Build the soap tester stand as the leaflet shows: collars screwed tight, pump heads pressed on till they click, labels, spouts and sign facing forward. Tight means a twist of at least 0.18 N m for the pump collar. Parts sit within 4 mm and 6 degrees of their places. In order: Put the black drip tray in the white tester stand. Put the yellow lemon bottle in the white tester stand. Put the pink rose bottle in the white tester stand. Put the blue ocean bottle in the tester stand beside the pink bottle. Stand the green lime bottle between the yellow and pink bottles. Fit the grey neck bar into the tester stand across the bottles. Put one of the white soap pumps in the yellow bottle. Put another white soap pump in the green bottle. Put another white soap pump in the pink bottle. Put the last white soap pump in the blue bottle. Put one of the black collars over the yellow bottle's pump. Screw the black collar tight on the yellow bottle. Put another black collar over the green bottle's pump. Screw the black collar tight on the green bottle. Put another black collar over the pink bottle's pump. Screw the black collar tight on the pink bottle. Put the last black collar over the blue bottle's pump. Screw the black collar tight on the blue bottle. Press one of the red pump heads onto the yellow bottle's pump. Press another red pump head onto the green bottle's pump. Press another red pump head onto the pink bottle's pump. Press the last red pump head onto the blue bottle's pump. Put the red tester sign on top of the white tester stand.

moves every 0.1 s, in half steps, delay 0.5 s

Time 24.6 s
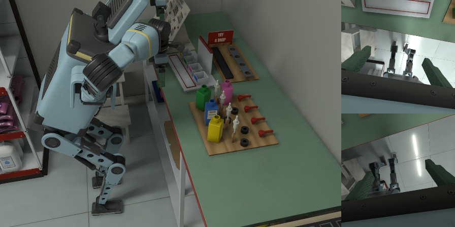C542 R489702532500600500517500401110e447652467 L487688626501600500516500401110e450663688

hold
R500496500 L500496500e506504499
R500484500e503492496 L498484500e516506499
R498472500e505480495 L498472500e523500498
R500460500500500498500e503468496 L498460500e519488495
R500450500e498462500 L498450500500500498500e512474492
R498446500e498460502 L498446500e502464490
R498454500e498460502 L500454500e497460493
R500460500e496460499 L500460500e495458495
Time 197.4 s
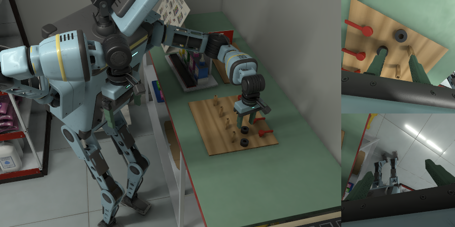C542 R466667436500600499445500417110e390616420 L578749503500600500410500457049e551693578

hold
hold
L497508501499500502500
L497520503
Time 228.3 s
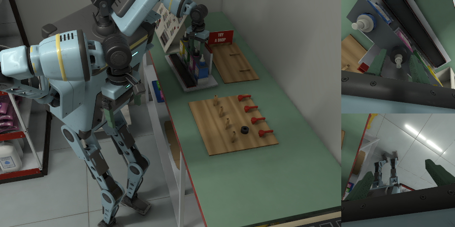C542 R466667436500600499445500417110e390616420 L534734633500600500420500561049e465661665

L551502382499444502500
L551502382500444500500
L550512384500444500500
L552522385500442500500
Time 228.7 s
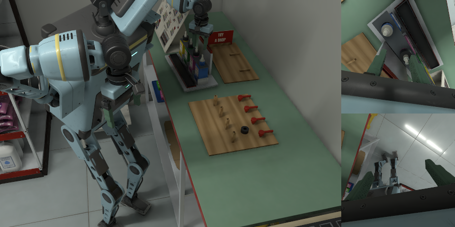C542 R466667436500600499445500417110e390616420 L538723624500600500412501547049e473661665

L552536385500442500500
L550548384501444498500
L551558382501444498500
L550564384500444500500e582554402
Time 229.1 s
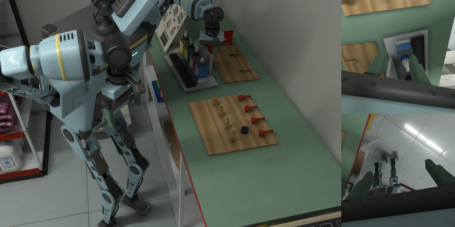C542 R466667436500600499445500417110e390616420 L549723599500600500400500508049e501666659

L550566384498444499500
L552564385499444497500
L550566384501444498500
L549566386501444498500
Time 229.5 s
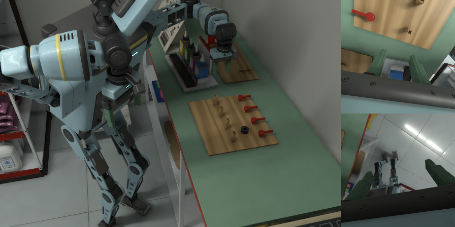C542 R466667436500600499445500417110e390616420 L560731573500600499406500465049e527679643

L548558394499448497500
L543548407499454497500
L531532435499468497500
L520518461499480497500
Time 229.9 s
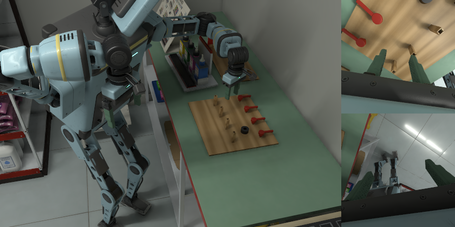C542 R466667436500600499445500417110e390616420 L571745547499600499429499430049e543691620

L513508484499490497500
hold
hold
hold
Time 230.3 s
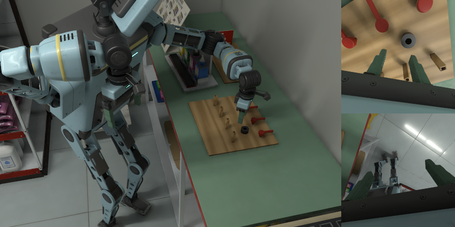C542 R466667436500600499445500417110e390616420 L581757524499600499461499408049e548700595

L501508503
L501518503501500498500
L501530503
L502538501e497508497
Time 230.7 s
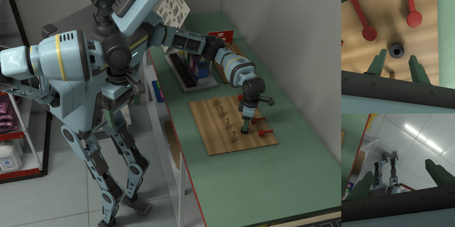C542 R466667436500600499445500417110e390616420 L583760518500600498470499404049e549702588

L499534502
L500522500
hold
L500502500
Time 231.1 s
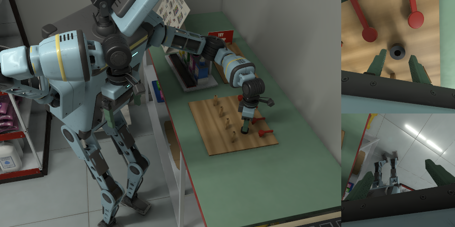C542 R466667436500600499445500417110e390616420 L583762519501600499470499405049e548703589

hold
hold
L500500500500500500460
L500500500500500500460
